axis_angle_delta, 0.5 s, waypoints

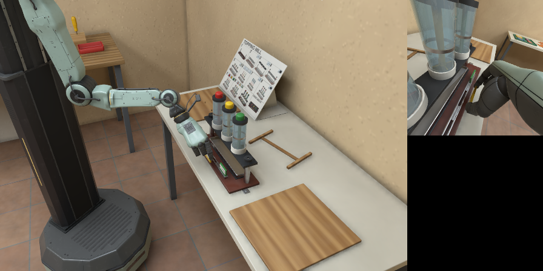R 598 222 70, 18 30 -94, 84 -55 -1, 29, tips 19 23 149, 19 88 150, 8 54 76, -13 52 68. Base. Camera 1184 -657 898, -46 67 -58, 83 55 -2

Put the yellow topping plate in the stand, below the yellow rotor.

position: 0.7 1.0 -0.1; rotation: 0.65 0.76 0.00 1.8; gripper: 1.4; thumb: 0.1 1.8 -0.3; index: 0.2 -1.7 -0.3; middle: 0.0 0.0 0.0; ring: 0.0 0.0 0.0
base: 0.0 0.0 0.0
